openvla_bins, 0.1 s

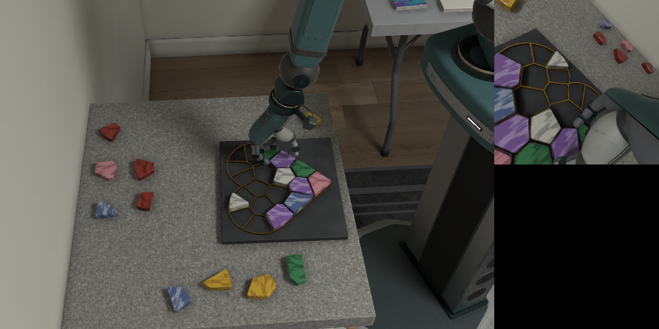R 70 -18 1335, 37 58 73, -93 27 26, 32, tips 15 15 124, 16 79 125, 6 44 74. Base. Camera 1063, 0 -64 -77

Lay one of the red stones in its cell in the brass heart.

128 123 120 128 128 128 85 128 128 128 128 128 128 128 128 128 128 128 128
